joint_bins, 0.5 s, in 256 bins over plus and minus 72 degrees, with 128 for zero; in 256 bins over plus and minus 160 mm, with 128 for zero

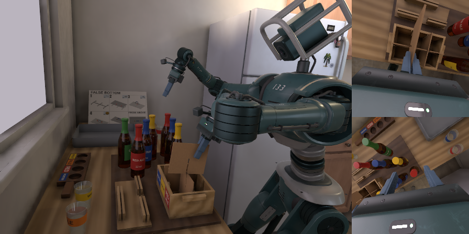R joints 83 49 -52 97 -108 106 40, 535 -283 1147, 39 1 -92, 0 -100 -2, 69. L joints 90 34 -91 133 -112 100 117, 374 116 997, 39 13 -91, 34 -94 1, 2. Torso joints 415. Base. Camera 411 832 1291, 6 -97 -23, -100 -8 6

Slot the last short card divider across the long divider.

128 128 128 128 128 128 128 160 125 128 122 128 121 124 130 0 128 128 128 128
